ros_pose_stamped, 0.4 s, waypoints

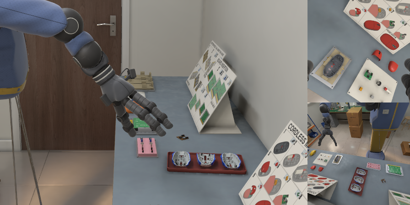R 542 -724 1075, 60 -9 -79, 37 -85 37, 152, tips 0 -90 177, 15 89 178, -15 89 178. Base. Camera 327 -2058 1554, 17 94 -29, 99 -17 2
pose: {position: {x: 0.5422, y: -0.7240, z: 1.0754}, orientation: {x: 0.916, y: 0.240, z: 0.297, w: 0.124}}
gripper: {position: 0.1523}
thumb: {thumb_x: 0.0000, thumb_y: -0.0903, thumb_z: 0.1769}
index: {index_x: 0.0152, index_y: 0.0887, index_z: 0.1784}
middle: {middle_x: -0.0152, middle_y: 0.0887, middle_z: 0.1784}
base: {forward: 0.0000, left: 0.0000, turn_left: 0.000}

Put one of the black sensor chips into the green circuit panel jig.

pose: {position: {x: 0.5454, y: -0.6830, z: 1.0725}, orientation: {x: 0.879, y: 0.358, z: 0.275, w: 0.151}}
gripper: {position: 0.1234}
thumb: {thumb_x: 0.0000, thumb_y: -0.0741, thumb_z: 0.1761}
index: {index_x: 0.0152, index_y: 0.0692, index_z: 0.1776}
middle: {middle_x: -0.0152, middle_y: 0.0692, middle_z: 0.1776}
base: {forward: 0.0005, left: 0.0003, turn_left: 0.000}
